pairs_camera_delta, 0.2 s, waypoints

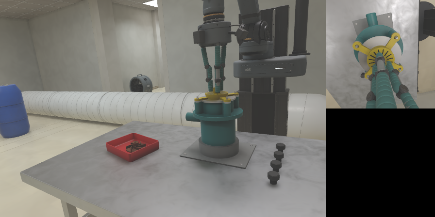R 176 -69 709, 10 97 24, 2 -24 97, 22. Camera 1104, -9 -97 -23

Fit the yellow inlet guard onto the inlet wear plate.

position x=+0 y=+1 z=+0 rotation rx=+0.0 ry=-0.1 rz=+0.0 grip=+20
